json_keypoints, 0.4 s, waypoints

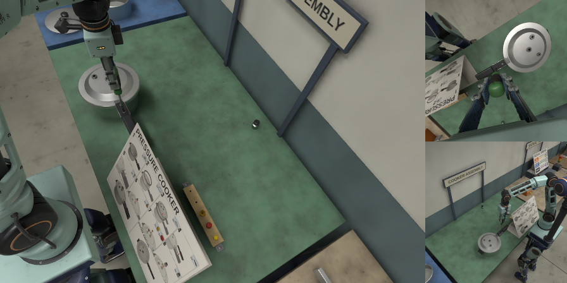R 316 314 1166, 0 1 -100, 25 97 0, 30. Base. Camera 246 -271 1767, 32 39 -86, 86 -49 10
{"arm": {"points": [316.5, 313.6, 1285.7, 310.1, 289.9, 1165.6, 322.4, 338.6, 1165.9]}, "base": [0.0, 0.0, 0.000]}

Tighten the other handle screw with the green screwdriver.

{"arm": {"points": [318.6, 315.8, 1284.7, 300.2, 304.9, 1164.8, 335.1, 326.3, 1164.5]}, "base": [-0.1, 0.1, 0.000]}
